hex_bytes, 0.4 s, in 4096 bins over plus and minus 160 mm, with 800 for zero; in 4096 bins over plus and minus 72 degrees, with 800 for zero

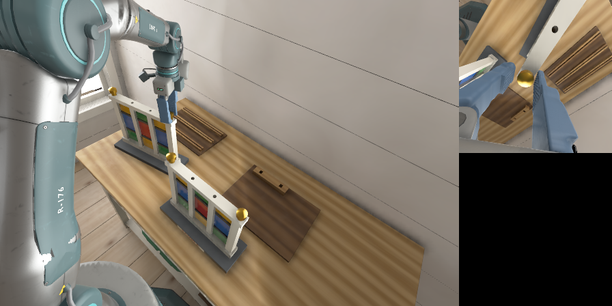R -148 482 617, 0 100 0, 20 0 98, 38. Base. Camera 1500, 8 73 68, 99 -11 0

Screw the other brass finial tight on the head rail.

8AC7AE7FD7FE7EF25F952800800800
